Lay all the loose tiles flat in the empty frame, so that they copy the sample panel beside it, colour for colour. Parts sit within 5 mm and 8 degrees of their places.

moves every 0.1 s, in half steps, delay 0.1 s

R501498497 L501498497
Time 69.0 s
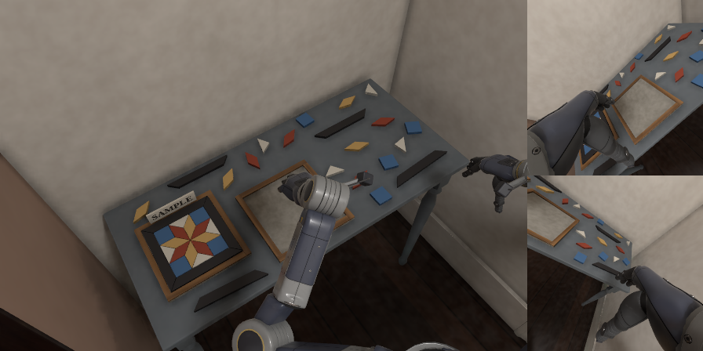C553 R618726398500600500465500594096t515488623i521606624m504606625r487607622l472604602e693716358 L508713384500600500536500407096t515512623i521394624m504394625r487393622l472396602e482706305

Lm500502500
Li498500500m500519499r500511501l500502501
Li496500500m500544485r500542494l502524507
R499500498 Li495500500m501556462r502564467l506554496
Li496500500m502543456r503553448l507562468
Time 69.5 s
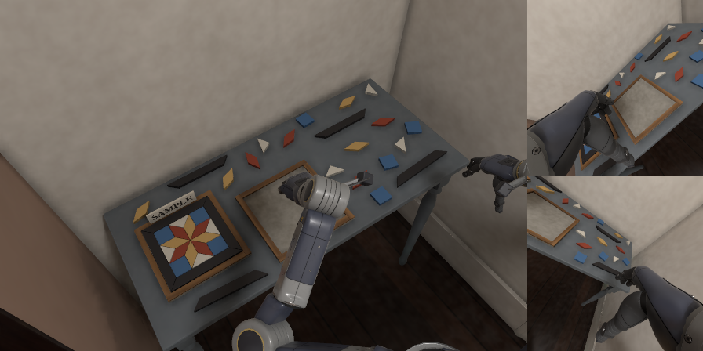C553 R619726398500600500465500594096t515488623i521606624m504606625r487607622l472604602e693716358 L508713384500600500536500407087t515512623i518395624m504426618r487420621l473409608e482706305

Lm502520467r502525452l504540454
Lm501505486l502513464
Lm501501493
Lm500500495r500500498
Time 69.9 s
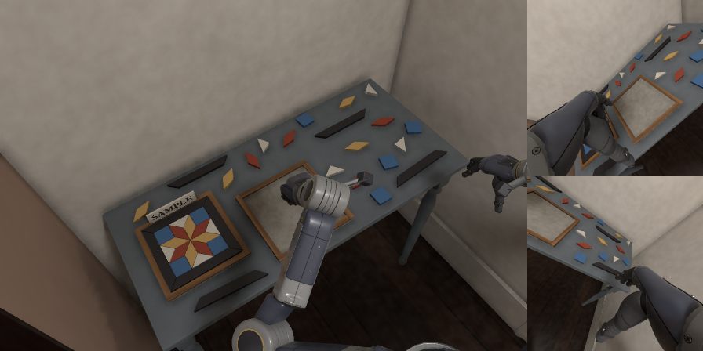C553 R618726398500600500465500594096t515488623i521606624m504606625r487607622l472604602e693716358 L508713384500600500536500407071t515512623i515395624m506457578r490460568l478461564e482706305

Rm500498500 Lr500500499l501500498
Ri498500500m500481499r500489501l500498501
Ri496500500m500456485r500458494l502476507 Ll500500498
Ri495500500m502444462r502436467l506446496 Ll500500498
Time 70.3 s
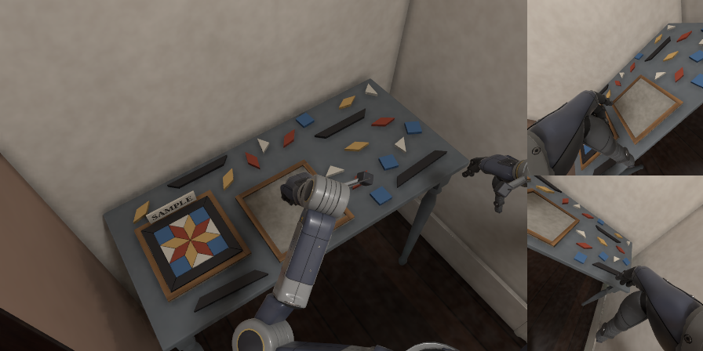C553 R618726398500600500465500594096t515488623i520606624m504595625r487601622l472603603e693716358 L508713384500600500536500407072t515512623i515395624m506457574r490460566l479461562e482706305

Ri496500500m502457456r503447447l507438468
Rm502480467r502475452l504460454 Ll500500498
Rm501495486
Rm500499493l501500485
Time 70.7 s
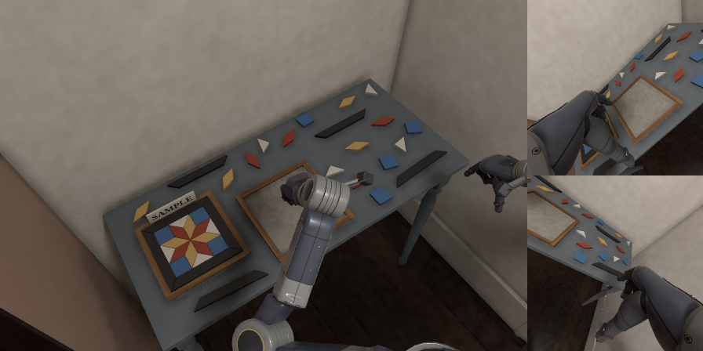C553 R618726398500600500465500594071t515488623i516605624m506544580r490540570l478538570e693716358 L508713384500600500536500407072t515512623i515395624m506457574r490460566l478461560e482706305

Rm500500495r500500498l501500497
Rl501500498 B502501501
B508502502
Rl500500498 B515504504
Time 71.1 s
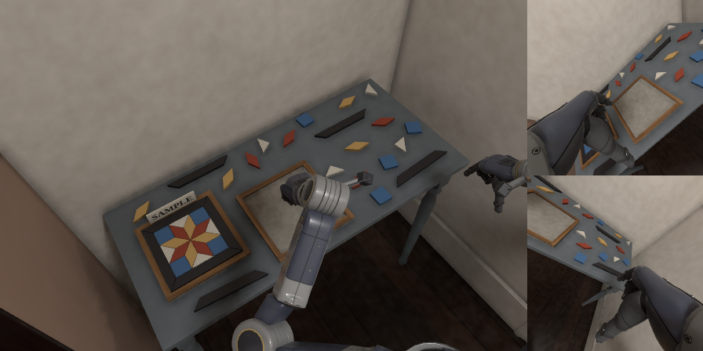C553 R618726398500600500465500594072t515488623i515605624m506543574r490540567l479539562e692716358 L508713384500600500536500407072t515512623i515395624m506457574r490460566l478461559e482706305

Rl500500498 B523507506
B530510508
B536511510
B542513512
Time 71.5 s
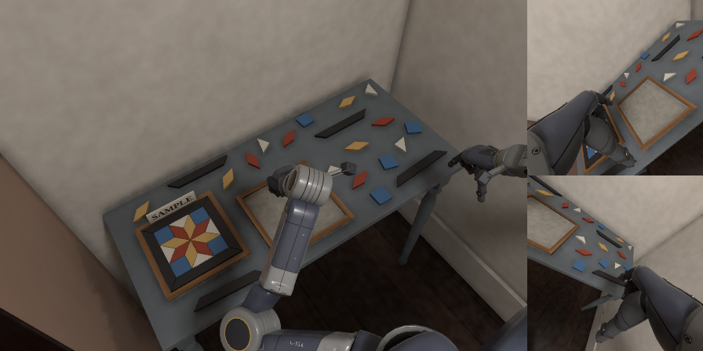C553 R608726408500600500463500593072t515488623i515605624m506543574r490540567l478539560e685716368 L499713392500600500538500407072t515512623i515395624m506457574r490460566l478461559e476706311

B547515513
B550516514
B553516515
B555517515
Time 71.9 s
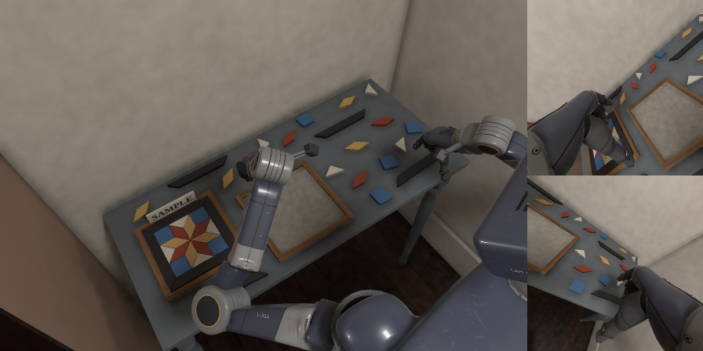C553 R589726425500600500459500591072t515488623i515605624m506543574r490540567l478539560e668716387 L480713405500600500541500409072t515512623i515395624m506457574r490460566l478461559e461706322

B556518515
B556518515
B555517515
B553516515
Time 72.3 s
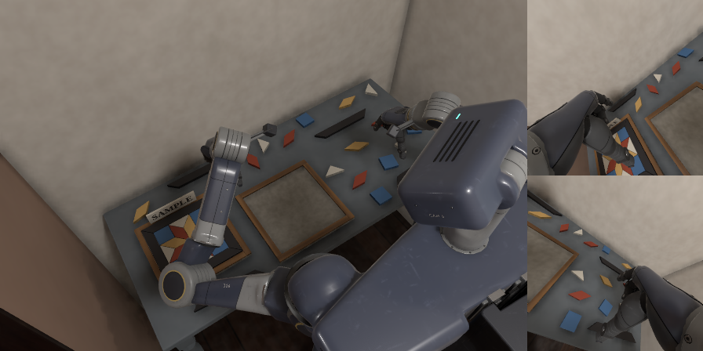C553 R566726444500600500455500589072t515488623i515605624m506543574r490540567l478539560e647716410 L458713419500600500546500411072t515512623i515395624m506457574r490460566l478461559e443706335

B549515514
B545514513
B540512511
B534511509
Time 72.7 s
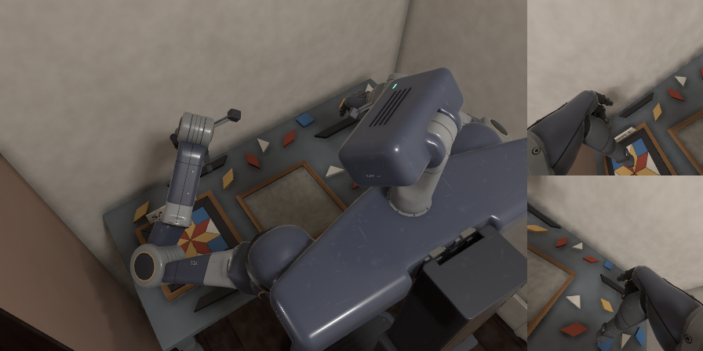C553 R545726460500600500451500587072t515488623i515605624m506543574r490540567l478539560e627716430 L438713430500600500549500413072t515512623i515395624m506457574r490460566l478461559e427706346

L503498497 B527509507
B520506506
B513504504
hold
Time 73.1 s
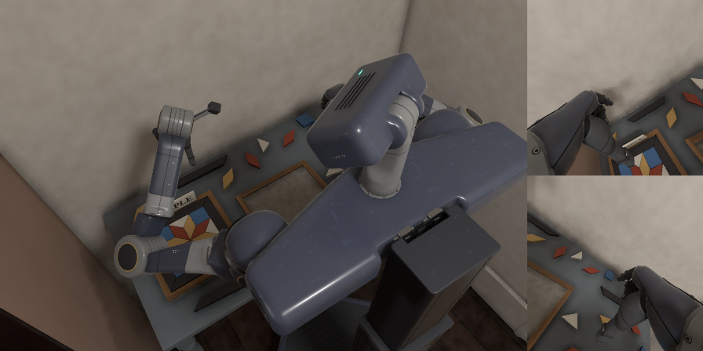C553 R534726468500600500449500586072t515488623i515605624m506543574r490540567l478539560e615716440 L428713435500600500551500414072t515512623i515395624m506457574r490460566l478461559e417706352

hold
hold
hold
hold
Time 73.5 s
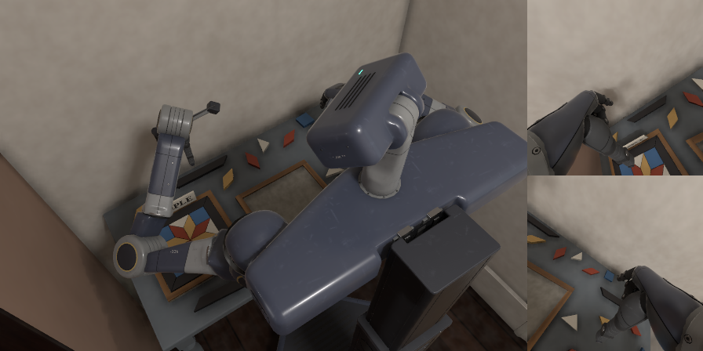C553 R534726468500600500449500586072t515488623i515605624m506543574r490540567l478539560e614716441 L428713435500600500551500414072t515512623i515395624m506457574r490460566l478461559e416706353

hold
hold
hold
hold
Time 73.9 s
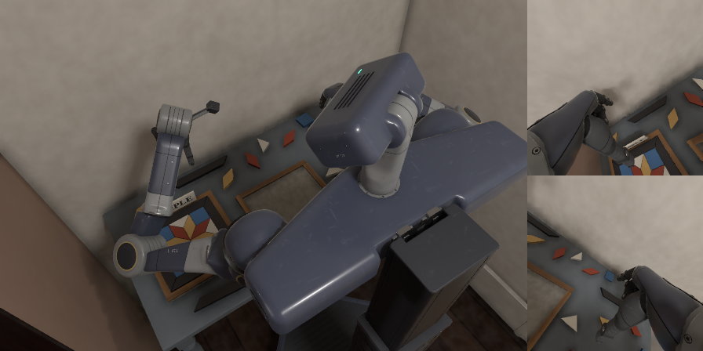C553 R534726468500600500449500586072t515488623i515605624m506543574r490540567l478539560e614716442 L427713436500600500551500414072t515512623i515395624m506457574r490460566l478461559e416706353

R513508506 L516506498t500493502i500512502
R527520520 L535514502t500488501i500517499
R546538536500498500500 L560524506t500489501i500515497
R561552548500496500500t500504501i500491501 L582534508t500490499i500512489
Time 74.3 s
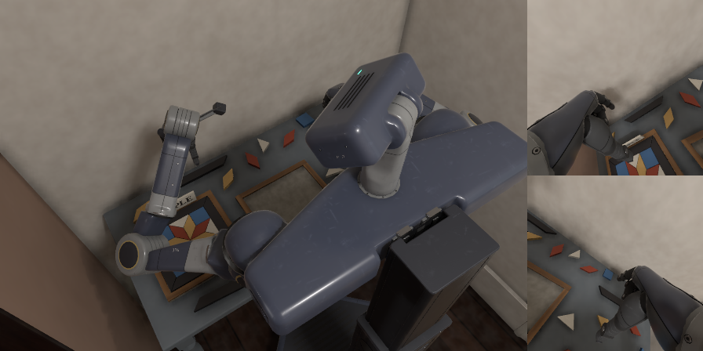C553 R537729471500600500449500586072t515488623i515605624m506543574r490540567l478539560e616718438 L432715436500600500551500414056t515504625i515409625m506457574r490460566l478461559e417707354

R574560556500494500500t500512501i500483499e538532424 L601542507500502500500t500491495i501512484e523520538
R581564562501494502500t500511501i500484497e533524428 L607544507t500489489i501511487e526518546
R581566564503494501500t500512499i500486488e522522438 L610546508t500488484i500505493e532518552
R579566562502494499500t500510494i501488484e512516453 L610548508t501490486i500502498e538518556
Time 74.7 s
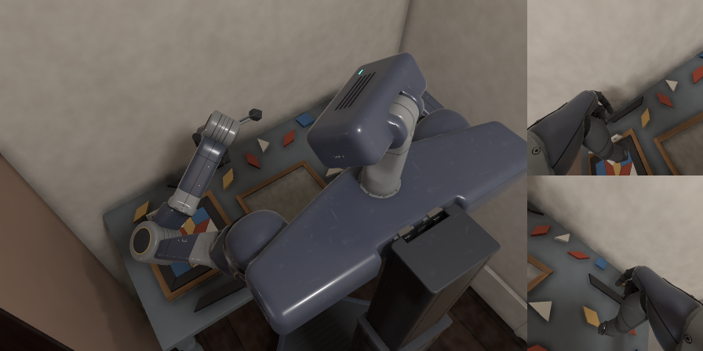C553 R554743484500600499446500584052t515499624i515588622m506543574r490540567l478539560e624725423 L454725438500600500550500414035t516490618i516424609m506457574r490460566l478461559e421711362

R579566562502494499500t500512487i501489487e508510469 L608548509500502500500t500494497i500504499e544518556
R579566562502494499500t500512484i500497493e504506482 L608546509t500491502i502512496m500500498r500500498l501499498e549518558
R578566561502494499500t501511487i500497498e502502493 L608546509t500497498i500501500m500500501r501500500l501500500e556516558
R574564556502494499500t499502499i500496499r500500499l501500499 L609546506500502500500t500500496m500500501e561516556
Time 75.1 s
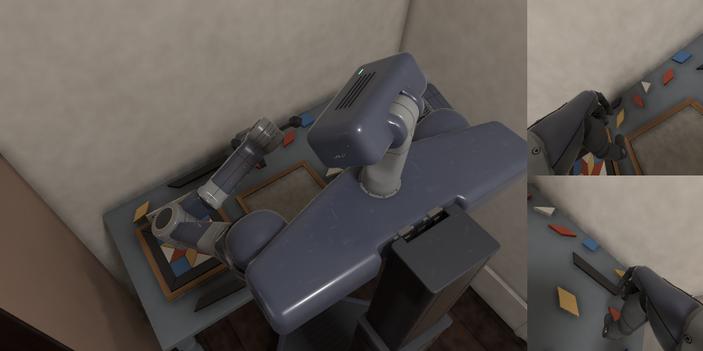C553 R571758499500600500441500581031t516514611i516576607m506543574r490540567l478539560e626728415 L478735441500600500550500413021t516480611i517431606m506457573r490460565l479461559e431715375

R560558546t500508503i502487497m500500498r500500498l501500498 L609548506r500500501e564516553
R545552535502498499500t500502498i500499500m500500501r500501500l501500500 L607548507t500500499e570514551
R527542520t501509495i501494499m500500499r500501499l500500499 L607546507e575512547
R512528508502498499500t500496496i499506502m500500501r500500501l500500501 L607546507502502499500e577510542
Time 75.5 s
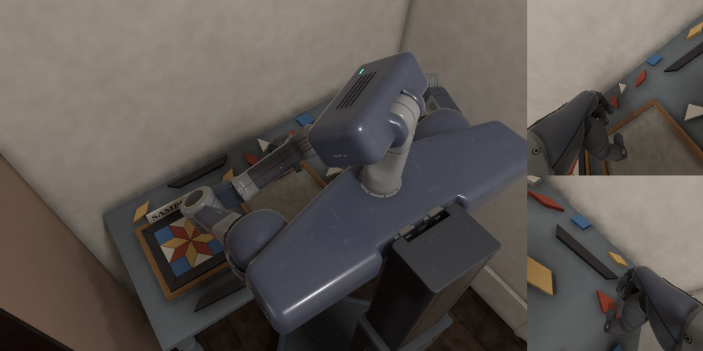C553 R583771508500600500439500580021t516520609i517569606m506543574r490540566l479539559e626728416 L502746443499600500549500413024t516481607i516426608m506457575r490460566l479461559e446718387

R503514501t500499499 L607546507e582508536
L607546507e587506532
L607546507501502497500e589504527
L607546507e591502522
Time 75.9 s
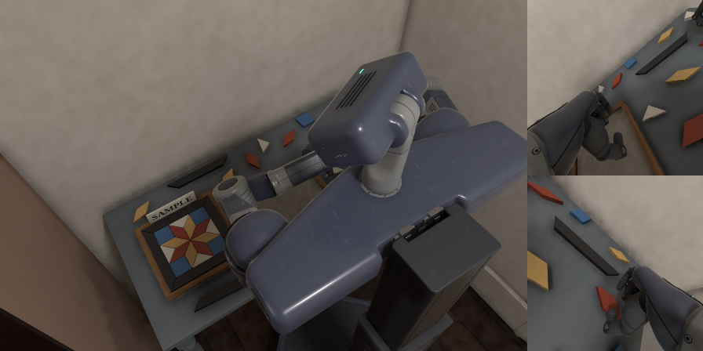C553 R584774509500600500439500579024t516520607i516574608m506543574r490540566l479539560e625729416 L526756446499600500548500412023t516479607i516426608m506457575r490460566l479461559e464720396

L605546508e594498516
L599544508502502499500e591494509
L579542507
R499498496 L559540504
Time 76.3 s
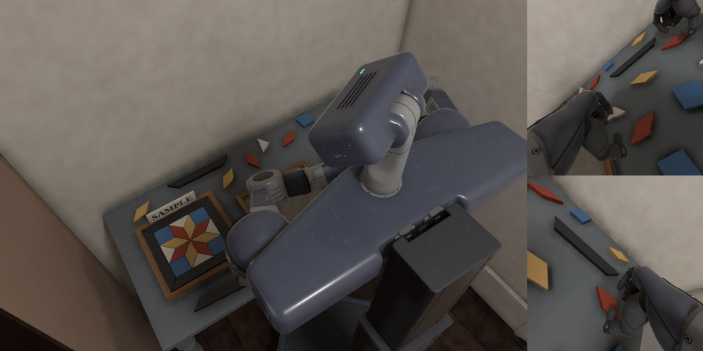C553 R584774509500600500439500579023t516520607i516574608m506543574r490540566l479539560e625729416 L549767448499600500547500412023t516479607i516426608m506457575r490460566l479461559e484719399

L535536502
L517526500
L506514498
hold
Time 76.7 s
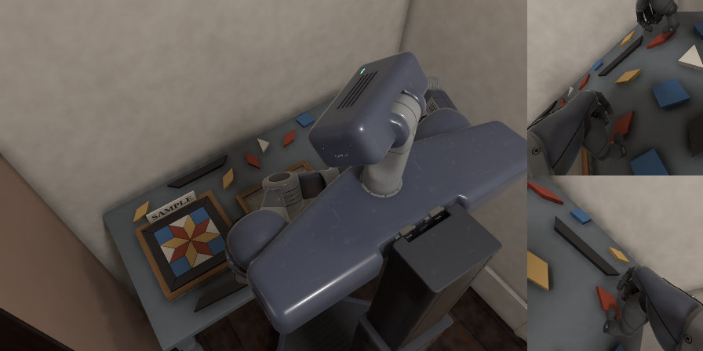C553 R584774509500600500439500579023t516520607i516574608m506543574r490540566l479539560e625729416 L556774448500600500547500412023t516479607i516426608m506457575r490460566l479461559e494720398

hold
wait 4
R499496496 L499498496
R498496494 L498496494
hold
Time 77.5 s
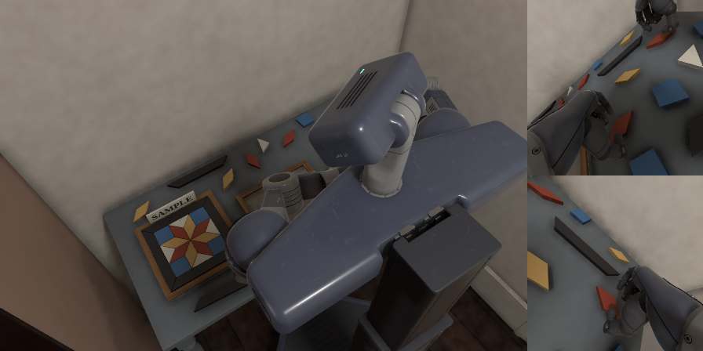C553 R584774509500600500439500579023t516520607i516574608m506543574r490540566l479539560e625729416 L556774448500600500547500412023t516479607i516426608m506457575r490460566l479461559e494720398

hold
L499500498
L499502498
L499510498
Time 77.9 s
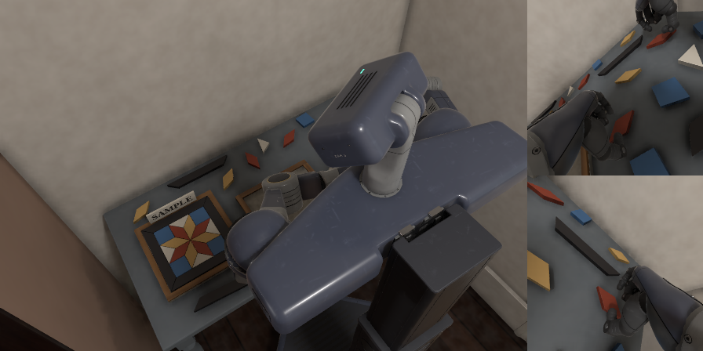C553 R584774509500600500439500579023t516520607i516574608m506543574r490540566l479539560e625729416 L556774448500600500547500412023t516479607i516426608m506457575r490460566l479461559e494720398

L497520499
L497524499
L500522500500500500500
L500516500
